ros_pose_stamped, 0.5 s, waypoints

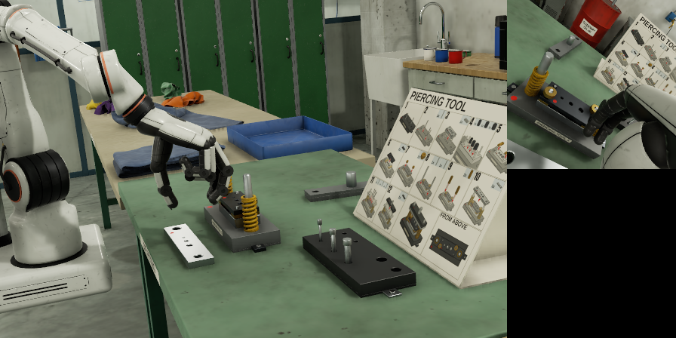R 357 -254 109, 2 -1 -100, 100 -7 2, 59, tips 22 26 176, 34 107 178, 8 107 178, -14 57 94, -30 56 84. Base. Camera 129 -1501 469, 27 93 -24, 95 -30 -9
pose: {position: {x: 0.3571, y: -0.2540, z: 0.1092}, orientation: {x: 0.730, y: 0.683, z: 0.003, w: 0.009}}
gripper: {position: 0.0593}
thumb: {thumb_x: 0.0215, thumb_y: 0.0262, thumb_z: 0.1764}
index: {index_x: 0.0337, index_y: 0.1067, index_z: 0.1780}
middle: {middle_x: 0.0085, middle_y: 0.1068, middle_z: 0.1783}
ring: {ring_x: -0.0142, ring_y: 0.0567, ring_z: 0.0938}
little: {little_x: -0.0302, little_y: 0.0557, little_z: 0.0845}
base: {forward: 0.0000, left: 0.0000, turn_left: 0.000}

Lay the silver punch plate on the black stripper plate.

pose: {position: {x: 0.3368, y: -0.2462, z: 0.0392}, orientation: {x: 0.692, y: 0.722, z: 0.001, w: 0.002}}
gripper: {position: 0.0592}
thumb: {thumb_x: 0.0208, thumb_y: 0.0262, thumb_z: 0.1764}
ring: {ring_x: -0.0143, ring_y: 0.0566, ring_z: 0.0940}
little: {little_x: -0.0299, little_y: 0.0555, little_z: 0.0843}
base: {forward: -0.0001, left: 0.0000, turn_left: 0.000}
